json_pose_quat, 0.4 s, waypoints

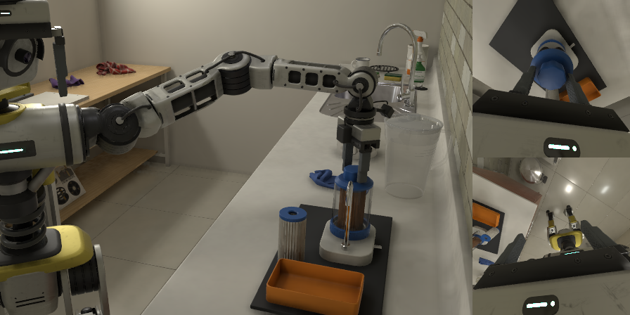R 337 53 477, 0 0 -100, 0 -100 0, 110. L 179 732 194, 0 0 -100, 100 -7 0, 59. Base. Camera 1099 90 647, -87 33 -36, 36 93 0
{"right": {"position": [0.337, 0.053, 0.477], "rotation": [0.000, -1.000, 0.000, 0.000], "gripper": 0.110}, "left": {"position": [0.179, 0.732, 0.194], "rotation": [0.000, 0.731, 0.682, 0.001], "gripper": 0.059}, "base": [0.000, 0.000, 0.000]}

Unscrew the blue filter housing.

{"right": {"position": [0.338, 0.053, 0.478]}, "left": {"position": [0.179, 0.732, 0.195], "rotation": [0.001, 0.660, 0.752, 0.001], "gripper": 0.037}}
